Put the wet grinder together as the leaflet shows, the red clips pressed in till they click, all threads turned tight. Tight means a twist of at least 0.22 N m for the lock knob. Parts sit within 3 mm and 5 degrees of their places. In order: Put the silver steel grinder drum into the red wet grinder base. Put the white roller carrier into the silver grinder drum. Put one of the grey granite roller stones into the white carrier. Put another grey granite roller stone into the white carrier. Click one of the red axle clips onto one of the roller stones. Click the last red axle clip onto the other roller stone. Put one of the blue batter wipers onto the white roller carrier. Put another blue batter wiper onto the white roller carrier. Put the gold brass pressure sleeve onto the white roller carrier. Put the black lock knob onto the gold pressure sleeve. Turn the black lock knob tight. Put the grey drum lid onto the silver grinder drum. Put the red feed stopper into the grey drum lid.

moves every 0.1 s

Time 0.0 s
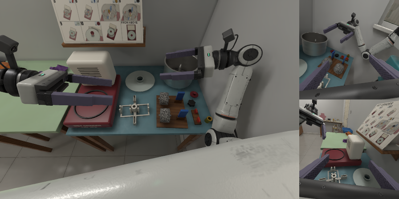C555 R515571345408530524525500597128e565603276 L471564305592534516531458415128e382581236

hold
R499499500
R497495501502499500500
R493488501506498501500e501497505
R488480502509497502500e503496508
R483471502512496502500e504493512
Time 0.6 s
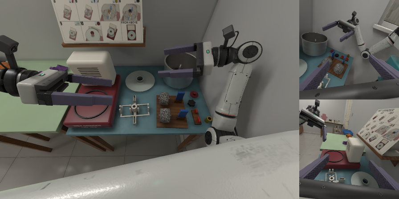C555 R512566345407527524523492597128e565602278 L471564305592534516531458415128e382581236

R479464500515494503500e504490515
R475458497518493504500e505488517
R471452493520492505500e506486519
R468447488522491505500e507483521
R465445483524490506500e507481523
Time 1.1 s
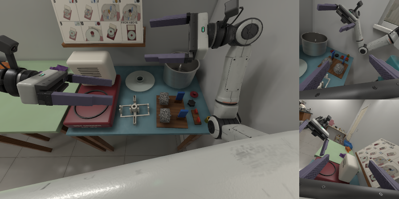C555 R497542342402513517510460591128e568594288 L471564305592534516531458415128e382581236

R464444477524490507500e508479523
R464445470524489507500e509475523
R465447464525488508500e510472523
R466452460524488509500e511470522
R467457458522489508500e512468521
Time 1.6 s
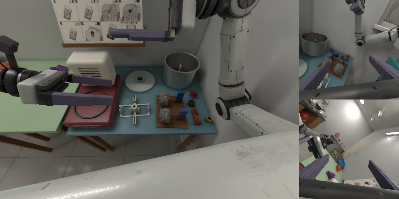C555 R477512325400497498501423564128e574579302 L471564305592534516531457415128e382581236

R470463457520490508500e513463520
R473469459518492508500e515463517
R477475465516494508500e516462514
R480481473513496508500e517462510
R482485482511498508500e519461507
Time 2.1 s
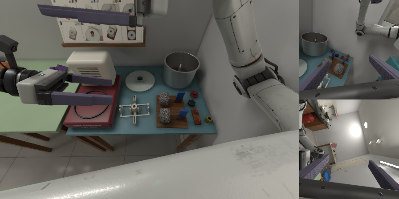C555 R464497306402487483505408539128e581560310 L471564305592534516531458415128e382581236

R501498500500500501500
hold
hold
hold
hold
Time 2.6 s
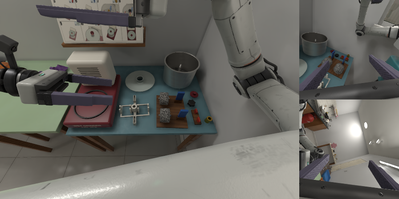C555 R463497306402487482506408538128e581561310 L471564305592534516531458415128e382580236

hold
B500500504
B500500510
R500500500 B501500518
B501500525
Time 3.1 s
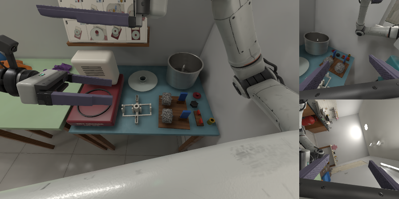C555 R463497306402487482506408538128e582561309 L471564305592534516531458415128e382581237

R499500500 B501500532
B501500539
L499500500 B502500546
B502500551
B502500557
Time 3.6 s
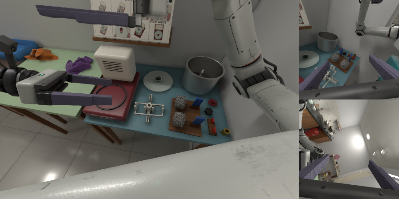C555 R463497306402487482506408539128e583561308 L471564305592534516531458415128e382580238

L500500499 B502501562
B503501567
R499500500 B503500570
B503500574
B502500577
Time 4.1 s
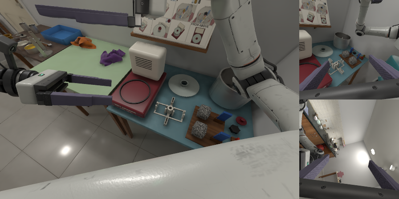C555 R463497306403487482506408539128e583561308 L471564305592534516531458415128e382580239

B502500579
B503500581
L500500500 B503500582
B503500582
B503500582
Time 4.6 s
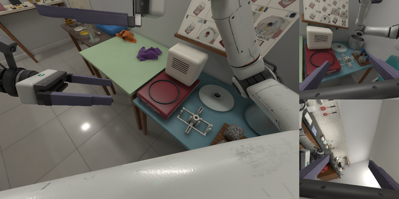C555 R463497306403487482506408539128e580561310 L471564305592534516531458415128e382580236

B503500581
R500500500 B503501579
B503501576
B503500574
B503500570
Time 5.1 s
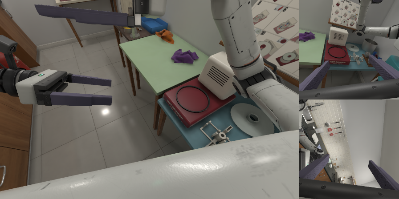C555 R463497306403487482506408539128e583561308 L471564305592534516531458415128e383580239

B502500566
B502500561
B502500556
L501500500 B502500550
B502500544
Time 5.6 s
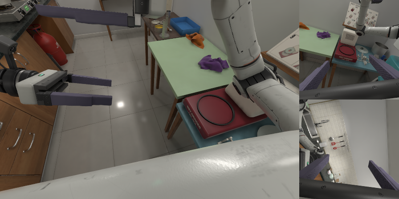C555 R463497306402487482506408539128e582561309 L471564305592534516531457415128e382580238

R501500500 B501500538
B501500531
B501500524
B501500517
R501500501 L501500501 B500500509
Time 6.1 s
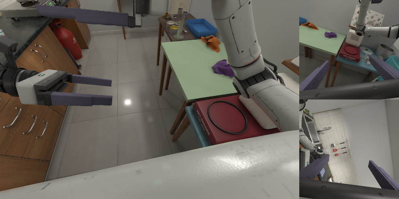C555 R463497306402487482506408539128e581561310 L471564305592534516531458415128e382580236

B502500503
L501500500 B510500500
B522500499
B535500500
B546500500
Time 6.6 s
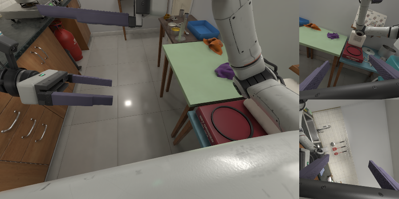C555 R463497306402487482506408538128e581561308 L471564305592534517531458415128e382581234

B554500500
B559500499
B562500499
B561500500
B557500500
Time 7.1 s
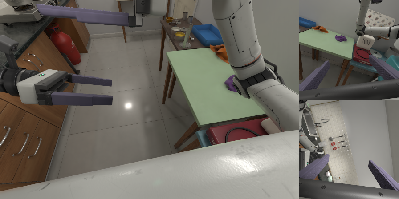C555 R463497306402487482506408539128e581560307 L471564305592534516531457415128e383580233

B551500500
B542500499
B531500500
B519500500
B507500499
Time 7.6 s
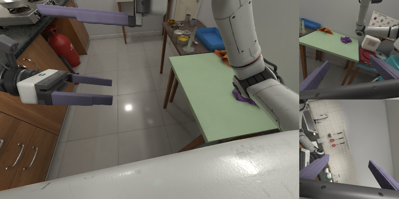C555 R463497306403487482505408539128e581561309 L471564305593534516531457415128e382580235

B501500494
B501500487
B503500477
B505500468
B507500460
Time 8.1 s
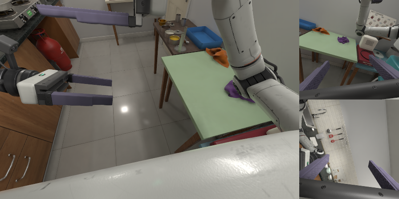C555 R463497306402487482506408539128e579561311 L471564305592534516531458415128e382581234

R501500500 L501500500 B508500452
B508500445
B509499439
R501500500 B510499433
B511499428
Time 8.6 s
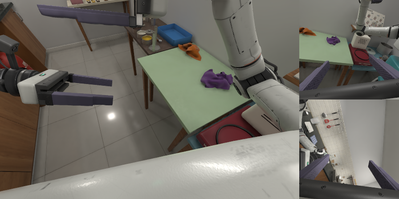C555 R464497306402487482506408539128e578561312 L471564305593534516531457415128e382581232

B511499425
B511499422
L501500500 B511499421
B511499420
B512500421
